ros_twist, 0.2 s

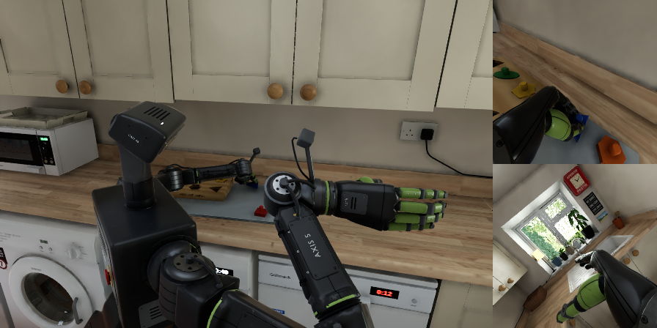R 404 -376 420, 99 1 -14, 3 -99 14, 96, tips 15 -12 123, 21 106 124, 4 106 125, -13 107 122, -28 104 102. L 648 515 56, 70 13 -70, 18 -98 0, 6, tips 14 -31 125, 15 -60 126, 7 -44 74, -10 -40 66, -21 -39 60. Base. Camera -110 -678 665, 48 80 -35, 86 -52 0

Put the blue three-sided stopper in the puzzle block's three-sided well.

right_twist: {linear: {x: 0.000, y: 0.000, z: 0.000}, angular: {x: 0.00, y: 0.00, z: 0.00}}
right_gripper: {position: 0.096}
right_thumb: {thumb_x: 0.000, thumb_y: 0.000, thumb_z: 0.000}
right_index: {index_x: 0.000, index_y: 0.000, index_z: 0.000}
right_middle: {middle_x: 0.000, middle_y: 0.000, middle_z: 0.000}
right_ring: {ring_x: 0.000, ring_y: 0.000, ring_z: 0.000}
right_little: {little_x: 0.000, little_y: 0.000, little_z: 0.000}
left_twist: {linear: {x: -0.127, y: 0.005, z: 0.129}, angular: {x: 0.00, y: 0.01, z: -0.27}}
left_gripper: {position: 0.000}
left_thumb: {thumb_x: 0.008, thumb_y: -0.030, thumb_z: -0.013}
left_index: {index_x: 0.006, index_y: 0.028, index_z: -0.016}
left_middle: {middle_x: 0.000, middle_y: 0.000, middle_z: -0.013}
left_ring: {ring_x: 0.000, ring_y: -0.002, ring_z: -0.013}
left_little: {little_x: 0.000, little_y: 0.001, little_z: -0.008}
cmd_vel: {linear: {x: 0.000, y: 0.000}, angular: {z: 0.00}}
